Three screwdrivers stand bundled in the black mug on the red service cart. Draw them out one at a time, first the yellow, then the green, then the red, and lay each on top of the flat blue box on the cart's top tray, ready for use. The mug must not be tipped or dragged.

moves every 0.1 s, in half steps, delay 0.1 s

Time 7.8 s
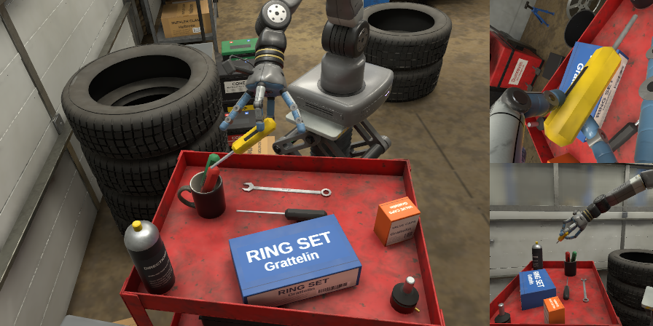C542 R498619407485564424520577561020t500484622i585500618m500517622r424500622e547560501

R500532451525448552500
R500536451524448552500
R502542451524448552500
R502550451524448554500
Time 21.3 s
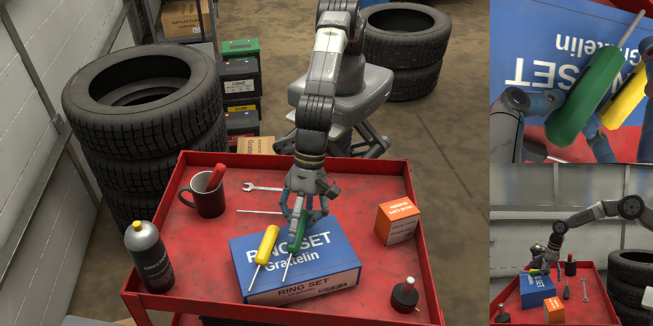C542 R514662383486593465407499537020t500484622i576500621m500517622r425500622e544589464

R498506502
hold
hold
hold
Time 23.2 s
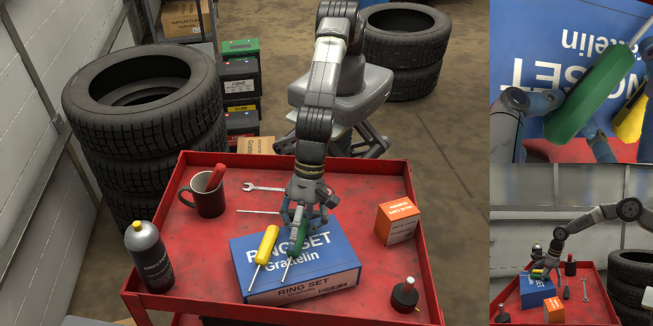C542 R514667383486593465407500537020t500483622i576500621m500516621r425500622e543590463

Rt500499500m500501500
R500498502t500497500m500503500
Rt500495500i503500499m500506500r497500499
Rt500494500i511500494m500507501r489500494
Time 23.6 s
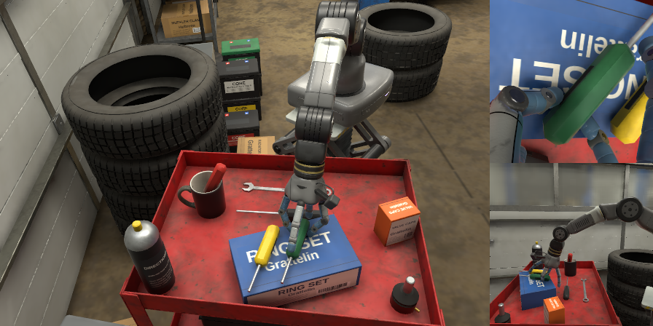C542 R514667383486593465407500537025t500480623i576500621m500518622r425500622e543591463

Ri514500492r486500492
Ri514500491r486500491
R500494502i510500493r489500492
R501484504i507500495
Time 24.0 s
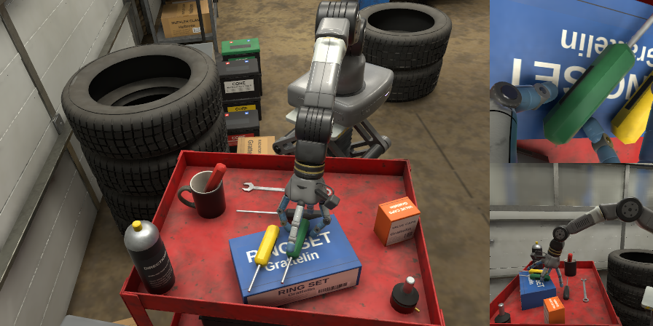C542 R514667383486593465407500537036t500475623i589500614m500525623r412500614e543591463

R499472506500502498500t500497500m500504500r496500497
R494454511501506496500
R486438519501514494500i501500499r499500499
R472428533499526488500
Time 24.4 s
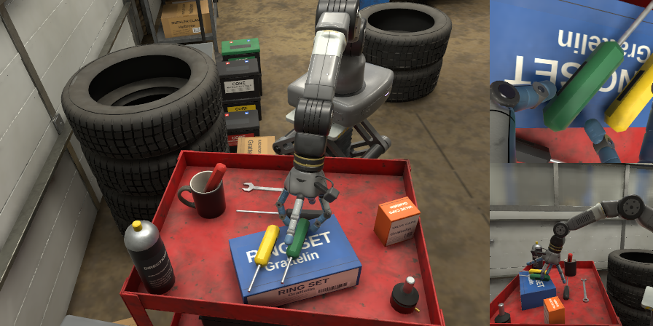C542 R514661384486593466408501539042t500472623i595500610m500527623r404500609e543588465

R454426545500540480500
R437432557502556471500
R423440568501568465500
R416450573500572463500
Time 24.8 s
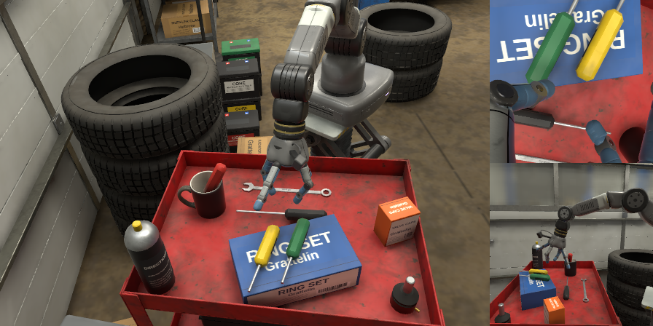C542 R504646393490595469425513565044t500472623i595500610m500529623r404500609e539582471

R414458576502576461500
R414470574502576461500
R414480574502576461500
R417494571500572463500
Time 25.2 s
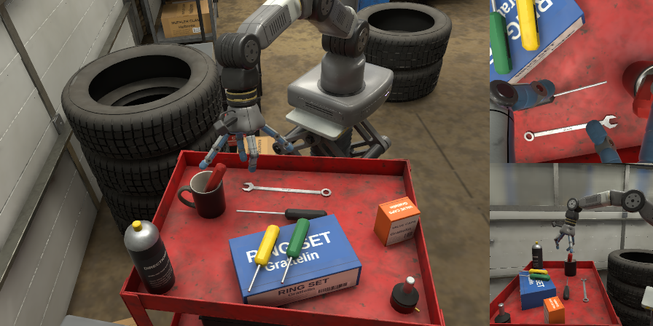C542 R486637409502596472477528593044t500472623i595500610m500529623r404500609e529582478

R428506563501564467500
R443516547500552473500
R460520531500538482500
R479520515502522489500
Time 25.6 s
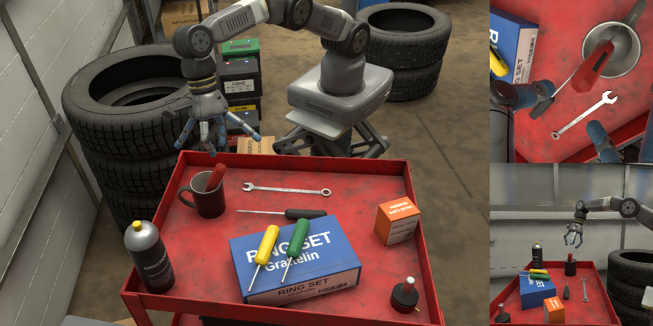C542 R471638422512594469530527591044t500472623i595500610m500529623r404500609e517588483

R493516506501510496500
R500508500
R502500500
R502498500500500500500
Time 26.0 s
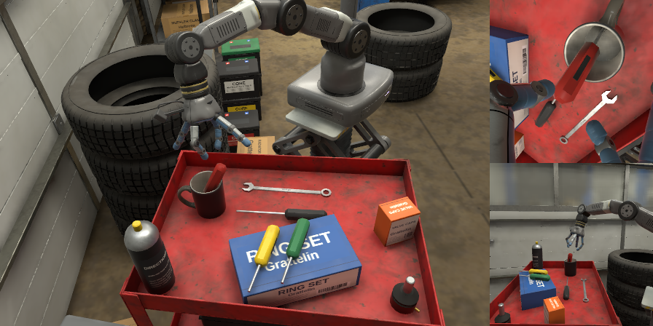C542 R468642424513594468542524588044t500472623i595500610m500529623r404500609e515590484

hold
R502500500
R503508497
R505520493
R507534486
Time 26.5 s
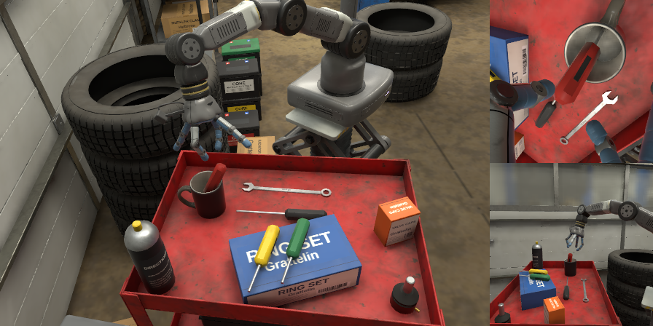C542 R468644423513594468542524588044t500472623i595500610m500529623r404500609e515591483

R509544484
R507542486
R506534489m500499500
R505522493t500505499i500500499m500491498r501500501
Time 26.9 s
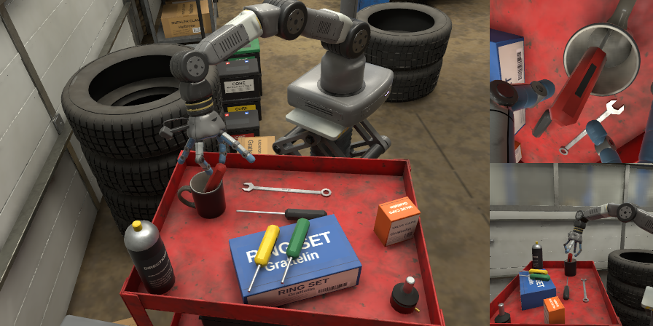C542 R469652420513594468542524588044t500472623i595500610m500529623r404500609e515592481

R503512495t500500501i501500499m500499500r499500500
R502504498t500507498i500500499m500490497r502500502
Rt500499501i502500498m500502501r500500499
Ri503500497
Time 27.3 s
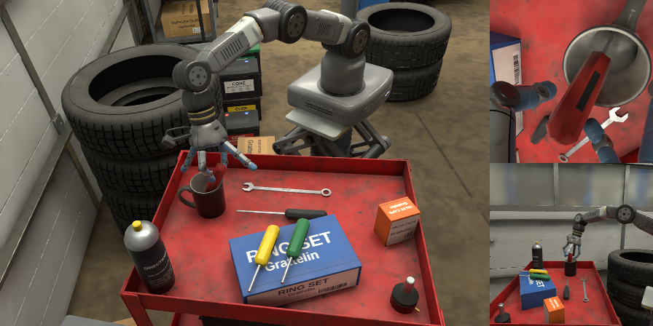C542 R470655419513594468542524588036t500474622i593500611m500524622r404500609e515594480

Rt500505501m500496502r498500498
Rt500511500m500490501
Rt500506500m500495500
Rt500507497i502500498m500488495r498500498
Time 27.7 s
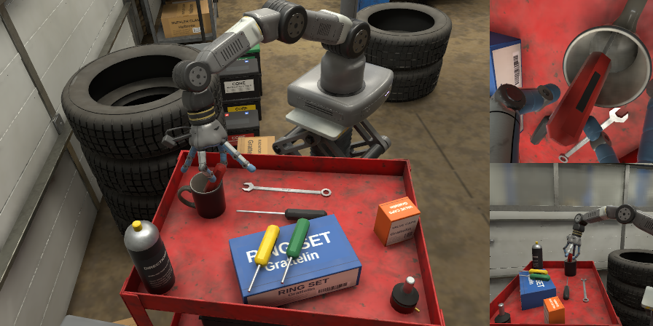C542 R470655419513594468542524588027t500480623i593500612m500521624r407500611e515594480

Rt500516491i500500499m500476485r501500500
Rt500523485i498500502m500467476r503500503
Ri496500503m500469478r504500503
Ri496500503r504500503
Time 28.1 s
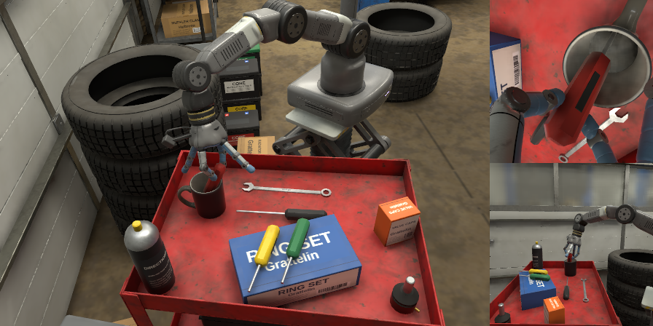C542 R470655419513594468542524588020t500484622i590500614m500517622r410500614e515594480

Rt500521487r504500503
Ri497500502r504500503
hold
R502496502
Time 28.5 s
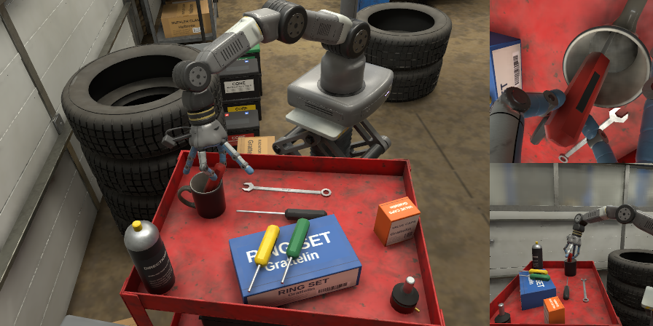C542 R470655419513594468542524588020t500484622i586500617m500517622r414500617e515594480

R505490503i498500501
R509482504500502498500
R515470503i497500502
R523458501500500500500
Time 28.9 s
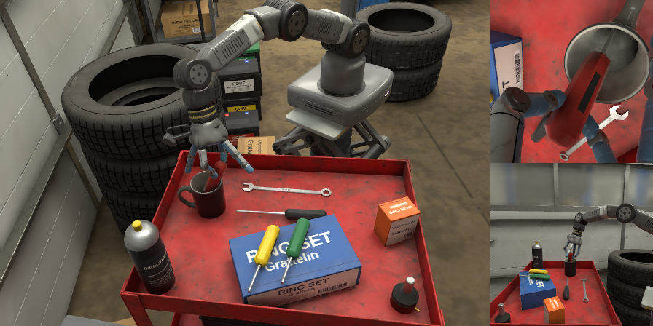C542 R471654419514594468542524587020t500484622i583500618m500517622r416500618e516592481

R531444502
R538430504
R543422501500496502500i501500499
R548418496499492504500
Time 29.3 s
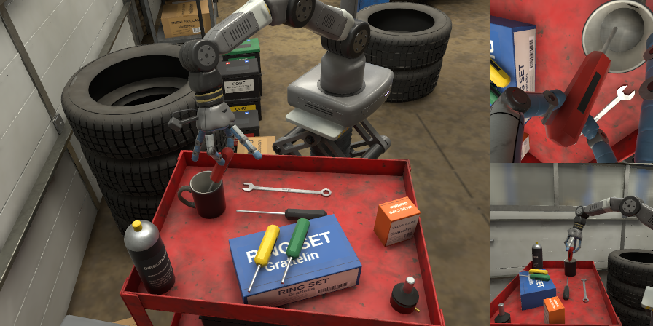C542 R477643420513594468542524587020t500484622i582500620m500517622r416500618e520584483

R555422488498482511500
R561430479498470519500i498500501
R564446466498456527500
R568462457499444533500
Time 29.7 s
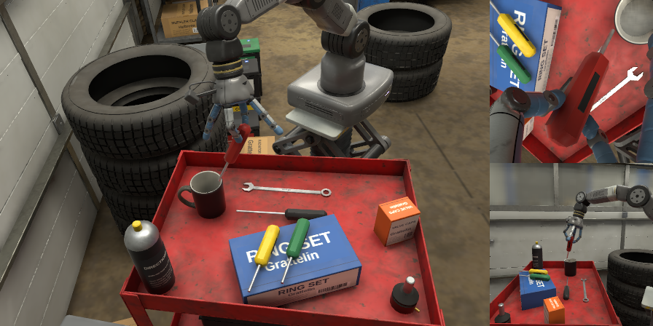C542 R488627417510594468528528592020t500484622i582500619m500517622r416500618e529576485

R571484452497438535500i497500501
R573502451496436538500
R573514451496436540500
R571526452496438540500i497500501
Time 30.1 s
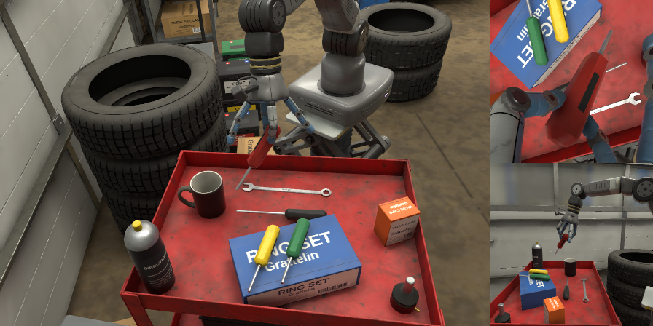C542 R503623406498595468477530593020t500484622i578500621m500517622r416500618e540572483

R571536452496438538500
R571544452496436538500
R568556455495440536500
R561566460497446533500
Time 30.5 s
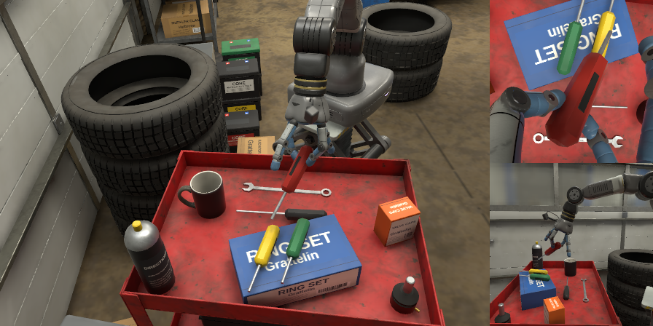C542 R518631395487592463430518569020t500484622i576500621m500517622r416500618e548570480

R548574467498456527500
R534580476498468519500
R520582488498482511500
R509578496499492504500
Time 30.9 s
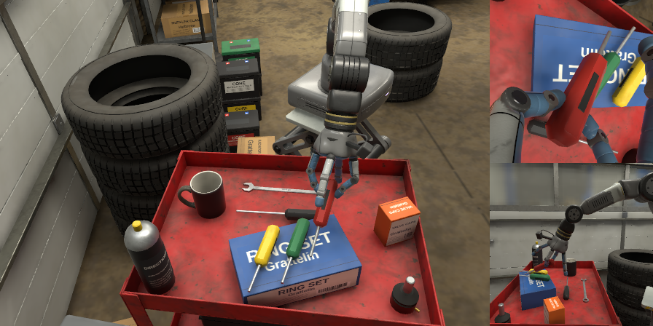C542 R529647387482588456409502541020t500484622i576500621m500517622r416500618e553573475

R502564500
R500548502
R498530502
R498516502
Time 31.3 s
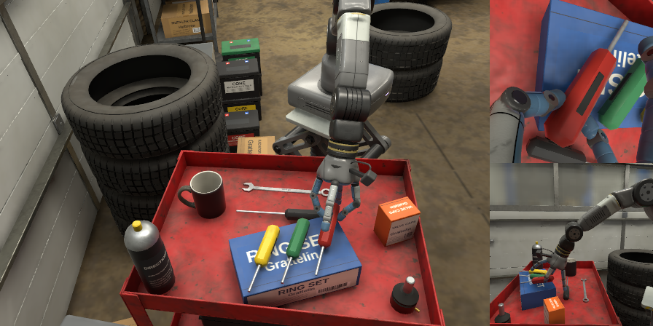C542 R530662387482588455407500538020t500484622i576500621m500517622r416500618e553578470

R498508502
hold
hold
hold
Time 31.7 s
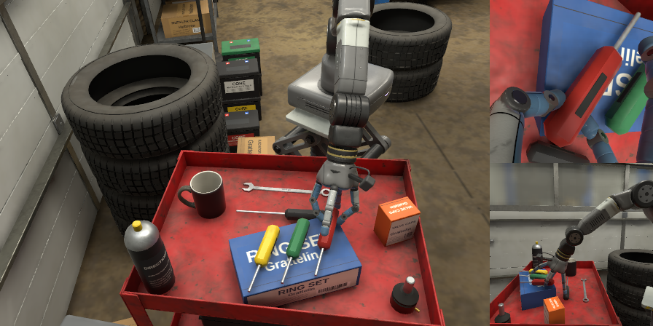C542 R530664387482588455407500538020t500484622i576500621m500517622r416500618e552579470

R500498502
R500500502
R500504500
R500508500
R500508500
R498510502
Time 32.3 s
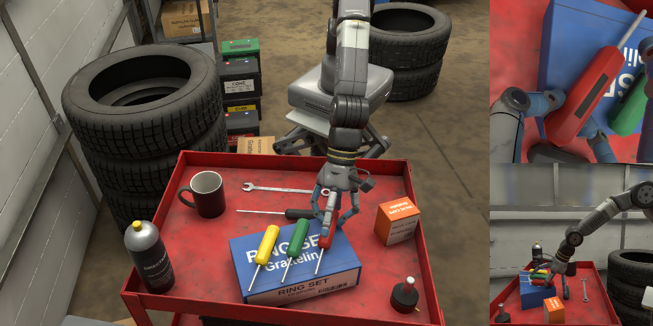C542 R530666387482587455407500538020t500484622i576500621m500517622r416500618e552579469

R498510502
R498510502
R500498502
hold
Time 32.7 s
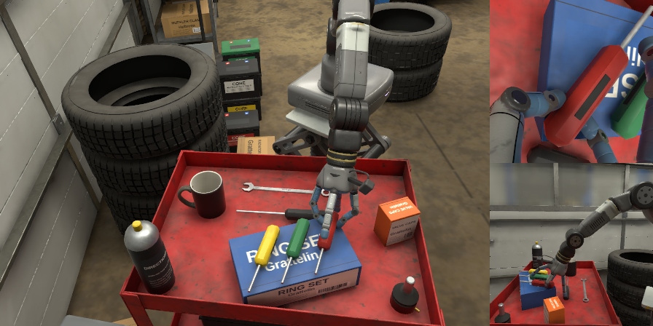C542 R530667387482587455407500538020t500484621i576500621m500517622r416500618e552580469

hold
R498498500
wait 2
Rt500513493m500480489
Rt500502499m500496499
Rt500498500m500501500
Rt500496500m500503500
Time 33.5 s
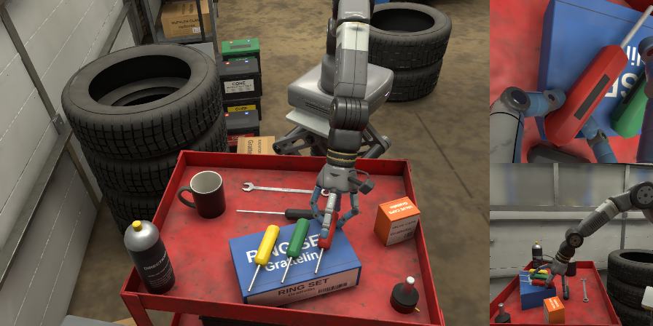C542 R530667387482588455407500538021t500483622i576500621m500518622r416500618e552580469

Rt500495500i504500498m500506500r498500499
Rt500493501i510500495m500507500r495500496
Rt500495501i512500494m500505500r493500494
Ri513500492r494500496
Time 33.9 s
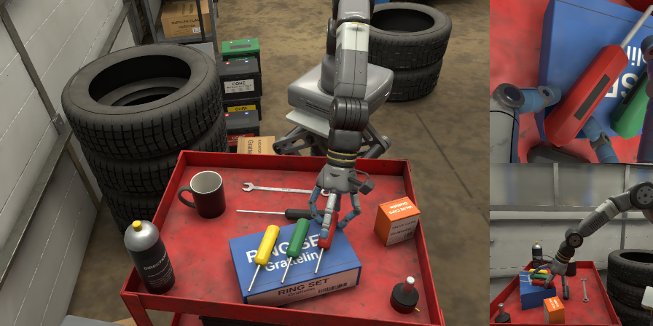C542 R530667387482588455407500538032t500477622i579500620m500523623r415500617e552580469

R500494502i511500492r494500496
R501484504i508500494r491500493
R502470508t500489501i505500496m500510501
R503450512t500488500m500511500
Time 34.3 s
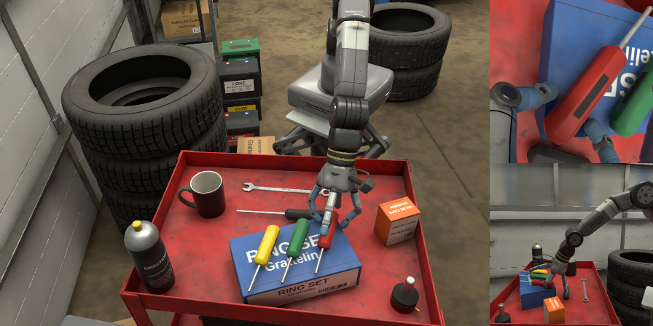C542 R530665387482588455407500538037t500475623i594500611m500526623r409500613e552579469

R505432513t500491500i501500499m500509500
R508416519
R509408525m500502500r498500498
R507414525
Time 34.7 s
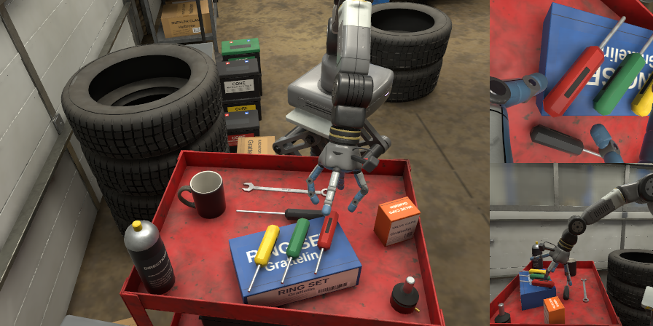C542 R531652390482588455407500538059t500464623i595500609m500536623r405500610e554573476

R507430521500500500500
R505450515
R502470510
R499486504
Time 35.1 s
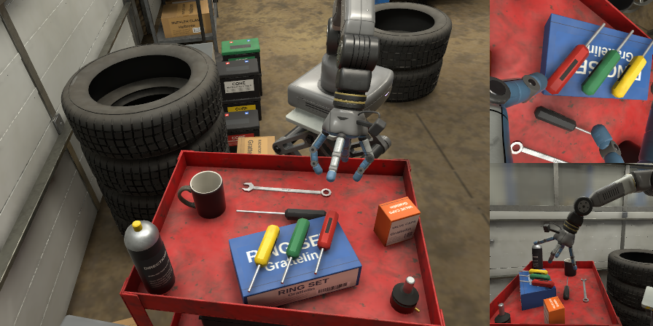C542 R533637394482587455407500538059t500464623i595500610m500536623r406500610e556567484

hold
hold
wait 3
R500500500
hold
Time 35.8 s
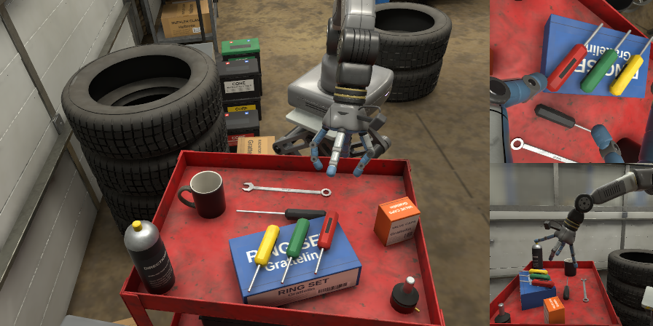C542 R533635394482588455407500538060t500464623i595500610m500536623r406500610e556566484

hold
hold
hold
hold
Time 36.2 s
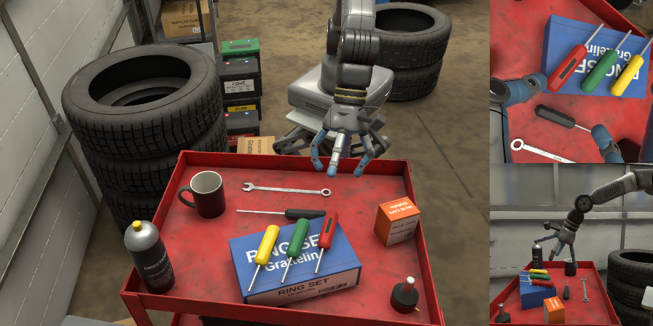C542 R533635394482588455407500538060t500464623i595500610m500536623r406500610e556566484

hold
hold
hold
hold
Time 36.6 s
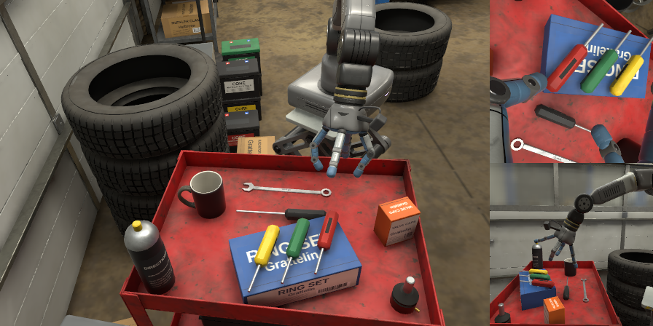C542 R533635394482587455407500538060t500464623i595500610m500536623r406500610e556566484

done
